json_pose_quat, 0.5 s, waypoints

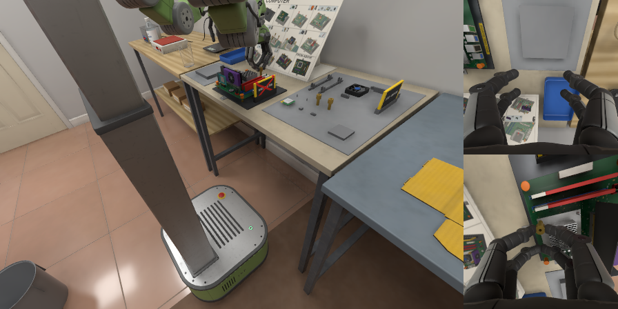R 446 118 876, 0 0 -100, -97 23 0, 9, tips 18 -13 146, 18 13 145, -18 5 143, -18 -6 143. L 456 392 943, 0 0 -100, 3 100 0, 72, tips 18 44 147, 18 -44 147, -18 -44 147, -18 44 147. Base. Camera -134 -555 1193, 37 65 -66, 80 -58 -13
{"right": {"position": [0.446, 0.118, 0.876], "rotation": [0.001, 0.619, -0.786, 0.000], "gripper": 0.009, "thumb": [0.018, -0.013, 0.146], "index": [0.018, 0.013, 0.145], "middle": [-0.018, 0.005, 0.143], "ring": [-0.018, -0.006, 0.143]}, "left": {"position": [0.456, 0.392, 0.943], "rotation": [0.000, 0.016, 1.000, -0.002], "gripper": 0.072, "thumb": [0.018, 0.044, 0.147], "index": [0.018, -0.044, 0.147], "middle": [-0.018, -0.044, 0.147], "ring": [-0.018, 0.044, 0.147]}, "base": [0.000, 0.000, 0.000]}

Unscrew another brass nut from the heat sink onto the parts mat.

{"right": {"position": [0.429, 0.114, 0.877], "rotation": [-0.001, 0.921, -0.391, -0.001], "gripper": 0.000, "thumb": [0.018, -0.001, 0.140], "index": [0.018, -0.004, 0.138], "middle": [-0.018, -0.005, 0.138], "ring": [-0.018, 0.004, 0.138]}, "left": {"index": [0.018, -0.043, 0.147], "middle": [-0.018, -0.043, 0.147], "ring": [-0.018, 0.044, 0.146]}}
